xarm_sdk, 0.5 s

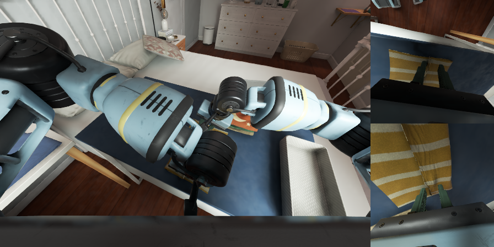R 520 -80 829, 25 19 -95, 41 87 28, 30. L 337 4 830, 18 24 -95, 39 88 29, 30. Base. Head 0 52. Camera 213 0 1230, 62 0 -78, 0 -100 0
right.set_servo_cartesian([519.5, -80.0, 828.6, 163.5, 8.3, 152.3])
right.set_gripper_position(229)
left.set_servo_cartesian([336.5, 4.2, 830.5, 163.0, 3.9, 155.0])
left.set_gripper_position(230)
base.move(0.0, 0.0, 0.0)
head.move(0.0, 51.5)

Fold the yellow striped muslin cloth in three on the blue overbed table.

right.set_servo_cartesian([506.8, -106.7, 833.4, 173.8, 8.7, 153.8])
left.set_servo_cartesian([324.4, -21.2, 834.0, 173.3, 4.0, 155.4])
base.move(0.1, -0.2, 0.0)
